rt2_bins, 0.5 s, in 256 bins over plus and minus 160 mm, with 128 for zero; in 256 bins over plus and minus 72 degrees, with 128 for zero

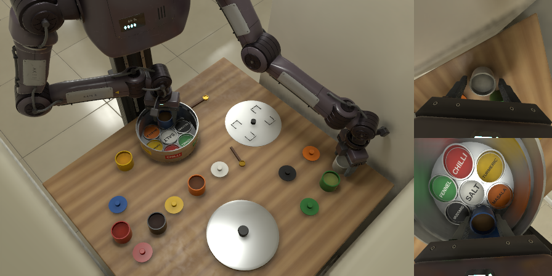R 114 22 898, -1 0 -100, -54 -84 0, 55. L 549 458 893, 0 0 -100, 95 -30 0, 72. Base. Camera 907 -237 2016, -48 26 -84, 47 88 0

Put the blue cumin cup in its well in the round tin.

0 128 128 139 128 128 128 93 128 129 128 128 128 128 191 128 128 128
